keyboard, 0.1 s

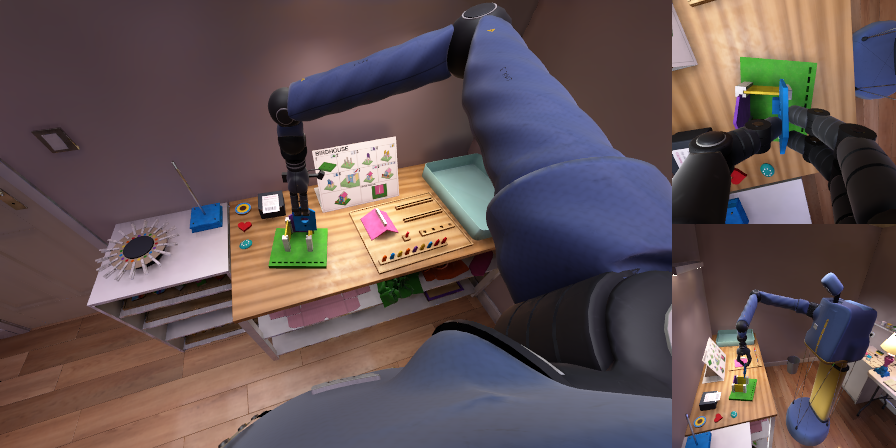R -120 643 608, 1 100 -5, 1 -5 -100, 1, tips 0 -12 176, 15 11 178, -15 12 178. Base. Head -22 50. Camera 912, 0 77 64, 100 0 0

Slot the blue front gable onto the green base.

> a14 f3 s6 x1
